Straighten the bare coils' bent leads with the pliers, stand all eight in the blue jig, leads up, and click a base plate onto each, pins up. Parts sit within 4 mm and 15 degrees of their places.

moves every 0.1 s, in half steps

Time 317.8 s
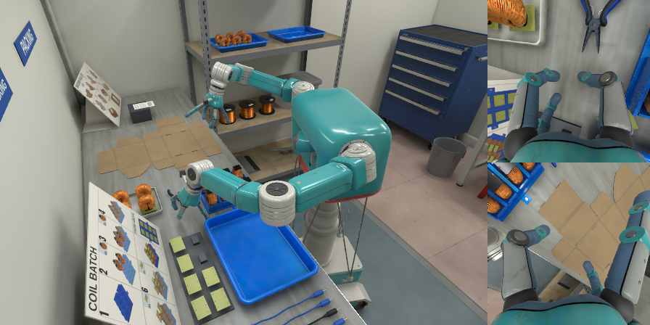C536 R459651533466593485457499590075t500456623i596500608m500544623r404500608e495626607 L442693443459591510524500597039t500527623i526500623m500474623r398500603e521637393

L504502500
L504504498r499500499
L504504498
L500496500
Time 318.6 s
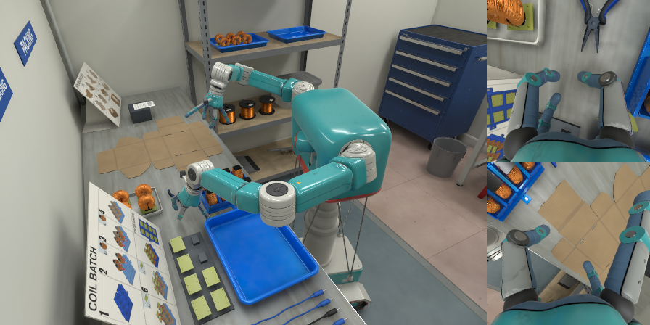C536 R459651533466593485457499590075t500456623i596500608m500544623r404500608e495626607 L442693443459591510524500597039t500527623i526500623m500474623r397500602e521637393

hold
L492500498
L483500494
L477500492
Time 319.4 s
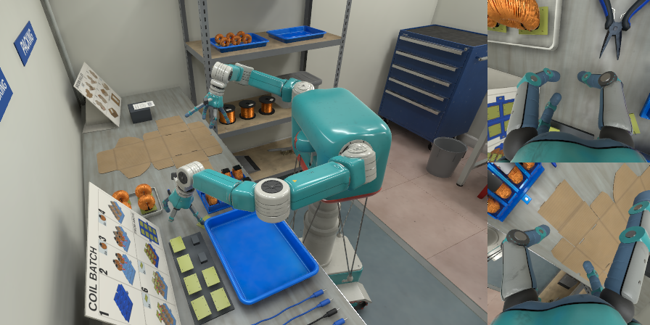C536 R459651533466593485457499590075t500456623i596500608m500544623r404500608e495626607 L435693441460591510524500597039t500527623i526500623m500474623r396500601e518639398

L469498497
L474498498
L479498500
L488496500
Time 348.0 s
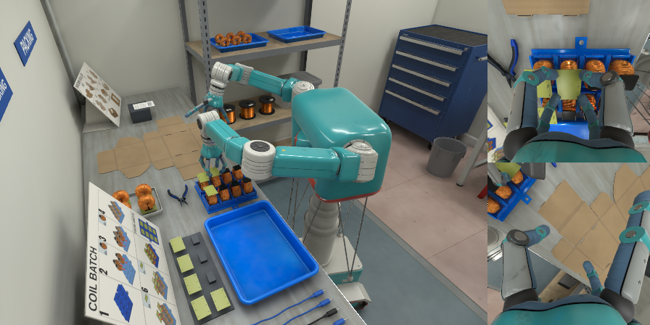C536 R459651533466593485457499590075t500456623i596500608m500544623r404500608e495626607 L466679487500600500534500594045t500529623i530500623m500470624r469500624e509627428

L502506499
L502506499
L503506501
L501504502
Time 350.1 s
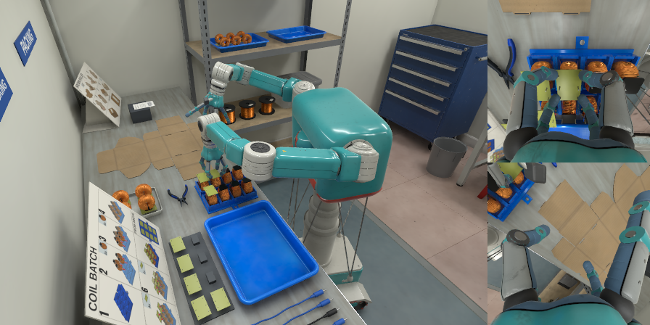C536 R459651533466593485457499590075t500456623i596500608m500544623r404500608e495626607 L467682487500600499534501594045t500529623i530500623m500470623r469500622e509629428

L502518504
L502510504502500499500
L501502502
L502496504
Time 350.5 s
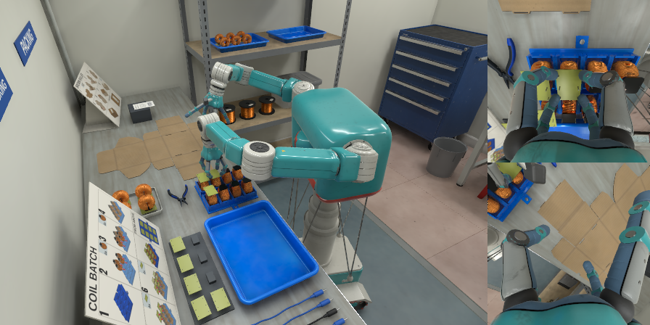C536 R459651533466593485457499590075t500456623i596500608m500544623r404500608e495626607 L467682487500600498534501594045t500529623i530500623m500470623r469500623e509628429

hold
L500496504
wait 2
L501498502500500500500
hold
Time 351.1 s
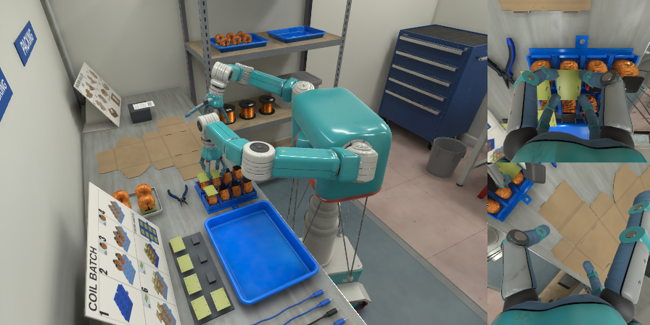C536 R459651533466593485457499590075t500456623i596500608m500544623r404500608e495626607 L467682487501600498534501594045t500529623i530500623m500470623r469500623e509628429

hold
hold
L503498501500500500500
hold
hold
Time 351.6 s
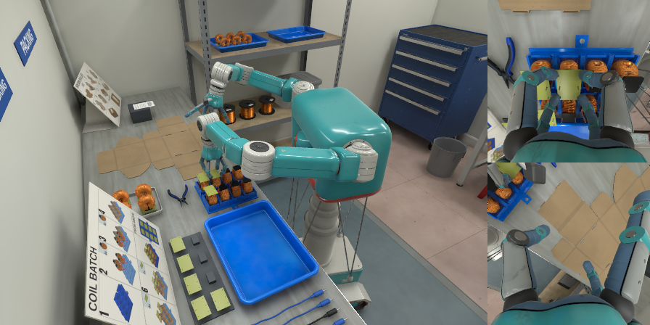C536 R459651533466593485457499590075t500456623i596500608m500544623r404500608e495626607 L467681487501600498534502594045t500529623i530500623m500470623r469500623e509628429

hold
Lr514500496
Lt500494498i490500497m500511497r511500497
Lt500499500i496500499m500503499r504500499
Lt500503500i502500500m500498500r499500500
Lt500504500i503500500m500497500r498500500
L500498500t500504500m500497500r498500500
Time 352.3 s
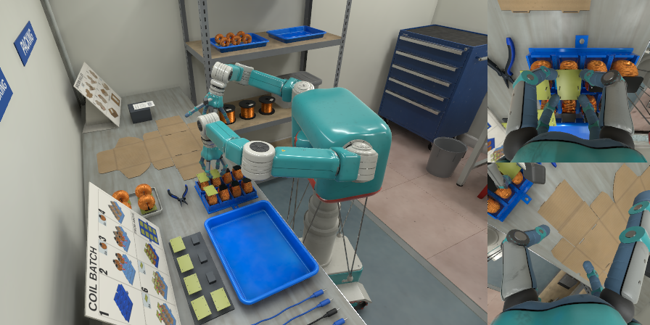C536 R459651533466593485457499590075t500456623i596500608m500544623r404500608e495626607 L467681487501600498534502594049t500532623i532500623m500469623r468500623e509628429

Li503500500m500497500
Lt500501500i501500500
L502496499m500499500r499500500
L501484502503500501500
L501468502t500499500
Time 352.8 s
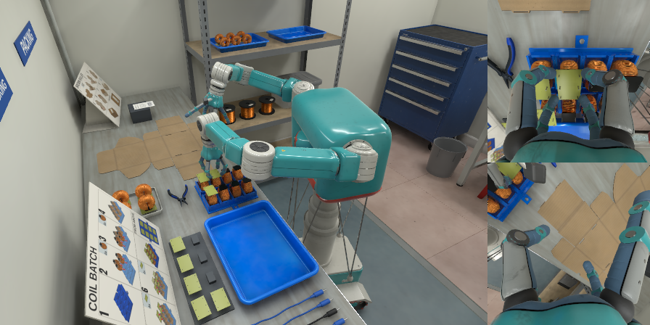C536 R459651533466593485457499590075t500456623i596500608m500544623r404500608e495626607 L467681487501600499534501594053t500533623i533500623m500467623r467500623e509628429

L497452490
L492442473501500502500
L482458443
L475486413500498500500
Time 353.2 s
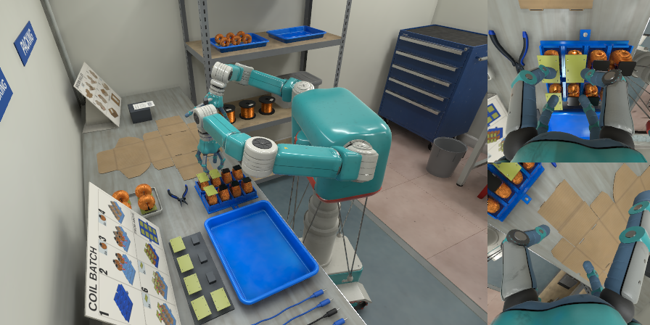C536 R459651533466593485457499590075t500456623i596500608m500544623r404500608e495626607 L464671481500600500534500594052t500532623i533500623m500467623r467500623e510623425

L471502397
L468504397500498500500
L469504398501498502500
L469504398
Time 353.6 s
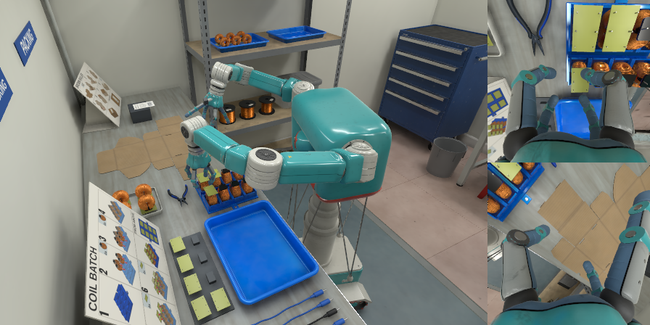C536 R459651533466593485457499590075t500456623i596500608m500544623r404500608e495626607 L457672459500600500532500595052t500532623i533500623m500467623r467500623e513625412

L469504398500498500500
L469508398500498500500
L469512398
L470518400
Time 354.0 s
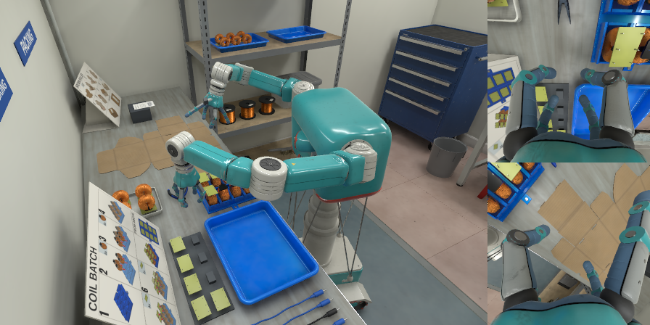C536 R459651533466593485457499590075t500456623i596500608m500544623r404500608e495626607 L450674437500600501531499595052t500532623i533500623m500467623r467500623e515627405

L471522402500498500500
L472524408
L476522420
L482518434
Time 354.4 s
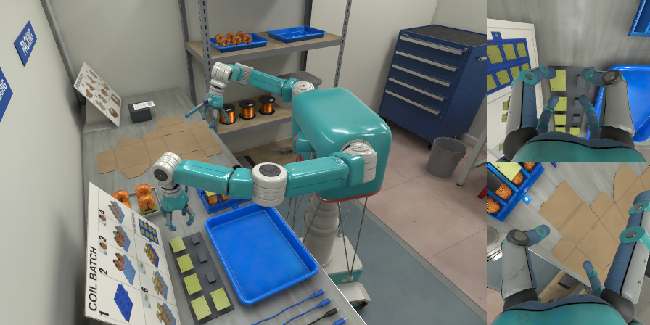C536 R459651533466593485457499590075t500456623i596500608m500544623r404500608e495626607 L445679419500600501530499595052t500532623i533500623m500467623r467500623e515630404

L488512454
L492506470
L497502486
hold
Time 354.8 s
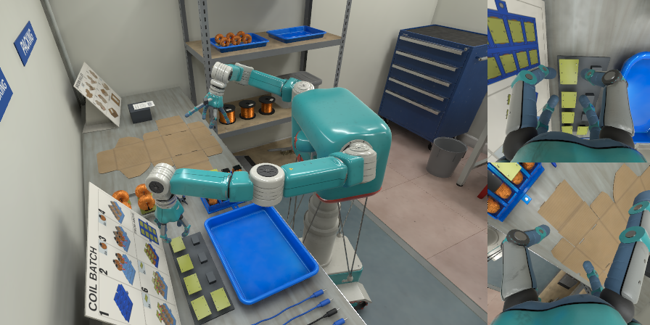C536 R459651533466593485457499590075t500456623i596500608m500544623r404500608e495626607 L442682410500600501531499595052t500532623i533500623m500467623r467500623e514632406

hold
hold
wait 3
L503516501t500504500i503500500m500496500r496500500
L503536501500502500500
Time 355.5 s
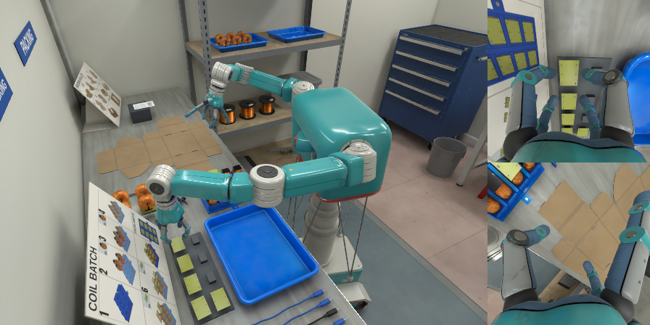C536 R459651533466593485457499590075t500456623i596500608m500544623r404500608e495626607 L442685410500600501531499595055t500534623i534500623m500465623r465500623e515633405

L504546498i503500500m500497500r497500500
L504544498498502501500
L504532500t500501500
L503522501
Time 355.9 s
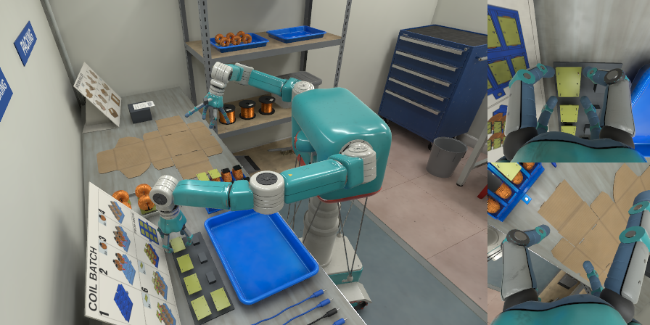C536 R459651533466593485457499590075t500456623i596500608m500544623r404500608e495626607 L442694410500600500532500595059t500536623i536500623m500463623r463500623e515638404

hold
L500500500
hold
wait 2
Lt500492500i495500500m500505500r505500500
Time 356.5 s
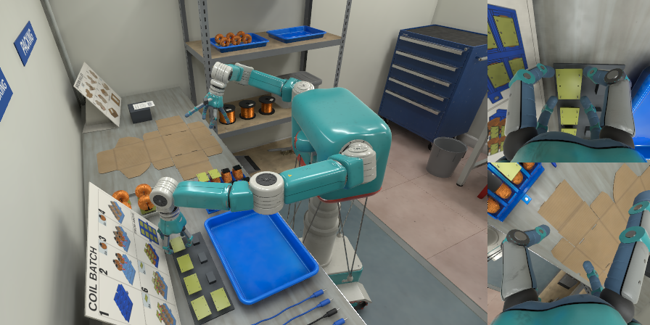C536 R459651533466593485457499590075t500456623i596500608m500544623r404500608e495626607 L442695409500600500532500595060t500537623i536500623m500463623r463500623e515638404

Lt500490500
Lt500495500i495500500m500505500r505500500
Lt500496500i495500500m500505500r505500500
Li495500500m500505500r505500500
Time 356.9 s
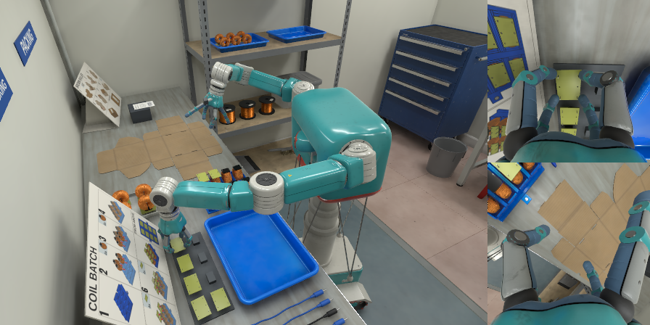C536 R459651533466593485457499590075t500456623i596500608m500544623r404500608e495626607 L442695410500600500532500595047t500529623i532500623m500469623r469500623e515638404

Lt500499500i498500500m500502500r502500500
Lt500496499i493500498m500507498r507500498
Lt500492497i488500496m500512496r512500496
L503498501t500491497i487500495m500513495r513500495
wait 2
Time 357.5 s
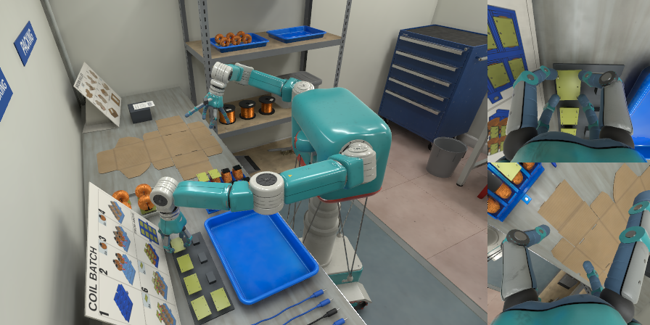C536 R459651533466593485457499590075t500456623i596500608m500544623r404500608e495626607 L442695410500600500532500595045t500528623i531500623m500469623r469500623e515638404

Li487500496
hold
Lt500493497i488500496m500512496r512500496
Lt500498499i494500498m500506498r506500498
Lt500503500i500500499m500499500r499500500
Lt500505500i502500500m500497500r497500500
Lt500506500i503500500
Lm500497500
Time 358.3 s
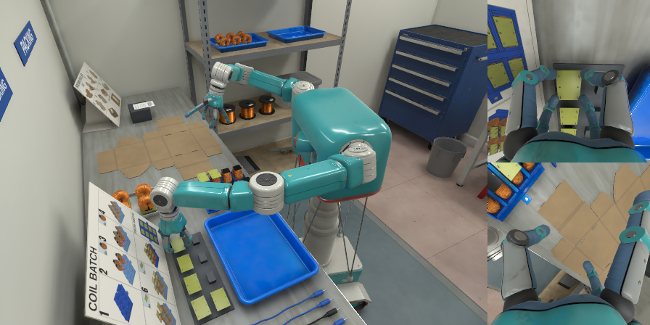C536 R459651533466593485457499590075t500456623i596500608m500544623r404500608e495626607 L442695410500600500532500595052t500533623i532500623m500467623r467500623e515638404

Lt500501500m500499500
hold
hold
L503496496
L503496494
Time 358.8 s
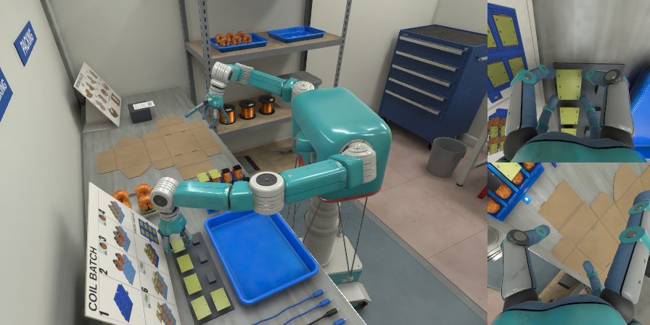C536 R459651533466593485457499590075t500456623i596500608m500544623r404500608e495626607 L442694409500600500532500595054t500534623i534500623m500466623r466500623e515638404

hold
hold
L503498501
hold
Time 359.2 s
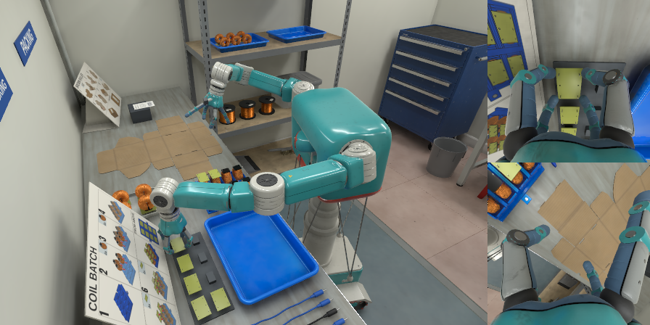C536 R459651533466593485457499590075t500456623i596500608m500544623r404500608e495626607 L442695409500600500532500595054t500534623i534500623m500466623r466500623e515638404

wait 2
Lt500497500i497500500m500504500r504500500
Lt500496500i496500500m500505500r505500500
Lt500496500r505500500
Lt500496500i496500500m500505500r505500500
Lt500496500i496500500
Lt500499500i499500500m500502499r502500499
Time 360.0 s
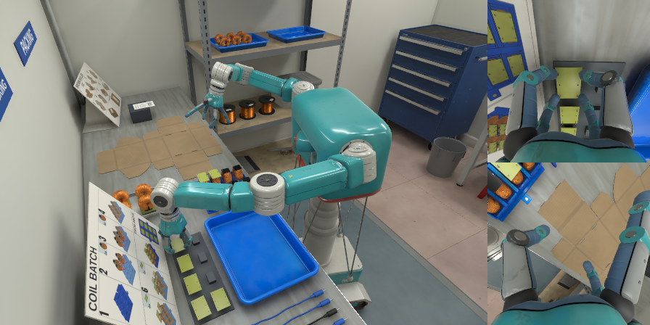C536 R459651533466593485457499590075t500456623i596500608m500544623r404500608e495626607 L442695409500600500532500595046t500529623i531500623m500469624r469500624e515638403

Lt500497499i494500499m500507498r507500498
Lt500493498i489500497m500512496r513500496
Lt500492497i487500495m500514495r515500495
Lt500491497i486500495m500515495
